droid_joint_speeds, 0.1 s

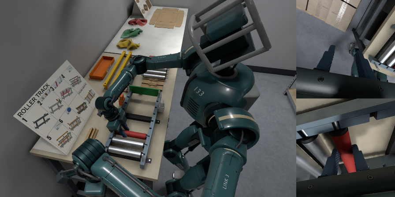R joints 79 10 -89 75 -79 92 77, 422 12 62, -37 7 -93, -21 -98 2, 29. L joints 110 64 -97 99 101 -100 35, 448 344 232, 0 0 -100, 0 -100 0, 45. Torso joints 378. Base. Camera 311 566 843, 0 -71 -70, -100 1 0

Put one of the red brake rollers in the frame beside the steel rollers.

[-0.01, 0.00, 0.00, -0.01, -0.01, -0.01, -0.01, 0.61, 0.00, 0.00, 0.00, 0.00, 0.00, 0.00, 0.00, 0.59, 0.000, 0.000, 0.000, 0.00]
